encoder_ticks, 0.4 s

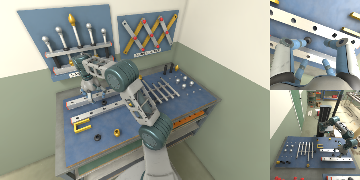R joints 21 -51 31 76 13 72 -48, 628 129 115, 5 -5 -100, 42 90 -3, 79, tips 0 -49 157, 49 0 158, 0 49 158, -49 0 158. Torso joints 586. Base. Head -25 43. Camera 15 128 684, 66 -31 -68, -42 -91 0
2292,1473,2402,2910,2195,2865,1501,79,0,-49,157,49,0,158,0,49,158,-49,0,158,586,0,0,2048,1765,2536

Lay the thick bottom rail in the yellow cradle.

2225,1653,2538,2708,2060,2948,1729,80,0,-49,157,50,0,158,0,50,158,-50,0,158,586,0,0,2048,1765,2536
